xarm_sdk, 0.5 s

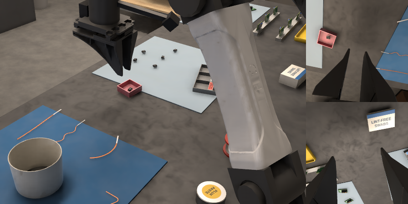R 249 -258 164, -3 -3 -100, -1 100 -3, 75. L 439 196 105, 5 -4 -100, -18 98 -5, 24. Camera -28 672 452, 53 -65 -54, -76 -65 4
right.set_servo_cartesian([248.6, -258.3, 164.2, -178.1, -1.6, -179.2])
right.set_gripper_position(850)
left.set_servo_cartesian([438.6, 196.2, 105.2, -177.4, 2.5, -169.7])
left.set_gripper_position(272)

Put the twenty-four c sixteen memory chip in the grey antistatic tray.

right.set_servo_cartesian([248.6, -279.0, 163.8, -178.2, -1.9, -179.2])
left.set_servo_cartesian([474.7, 141.7, 53.8, -176.9, 3.0, -167.4])
left.set_gripper_position(215)
